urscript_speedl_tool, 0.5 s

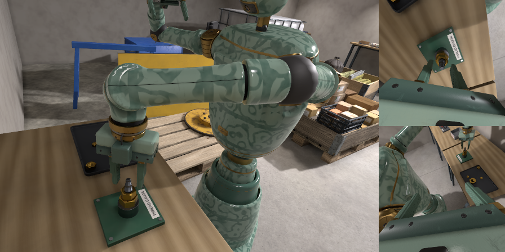R -58 88 928, 31 62 -72, -93 4 -37, 110. L -86 368 380, 0 100 -1, 99 0 -13, 42. Camera 476, 6 50 86, 99 -13 0

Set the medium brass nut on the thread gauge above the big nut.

speedl(in_tool([0.000, 0.000, 0.000, 0.00, 0.00, 0.00]), a=5) # right
rq_move(0) # right
speedl(in_tool([0.054, -0.050, -0.056, 0.34, -0.13, -1.47]), a=5) # left
rq_move(171) # left
